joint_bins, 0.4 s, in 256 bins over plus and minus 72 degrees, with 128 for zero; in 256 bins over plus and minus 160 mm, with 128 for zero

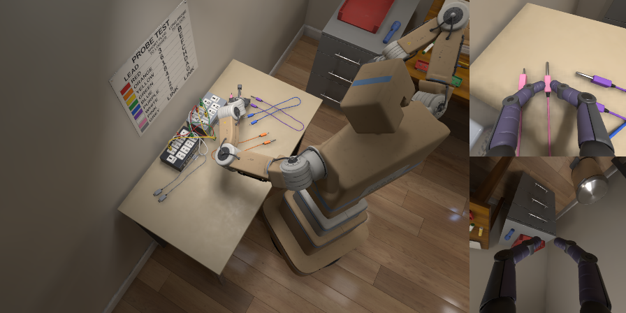R joints 143 34 -146 145 -65 -24 123, 384 -373 157, 53 -27 -80, 45 89 0, 21, tips 0 -19 146, 0 18 146. L joints 55 32 -55 77 -44 -25 158, 595 186 14, 59 -38 -71, -53 -84 0, 6, tips 0 11 145, 0 -11 145. Torso joints 451. Base. Camera -260 643 1389, 39 -19 -90, -47 -88 -2

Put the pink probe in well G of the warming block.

128 128 128 128 128 128 128 41 128 128 128 128 128 128 130 129 131 131 122 126 131 0 128 128 128 128 128 128 128 128 128 128
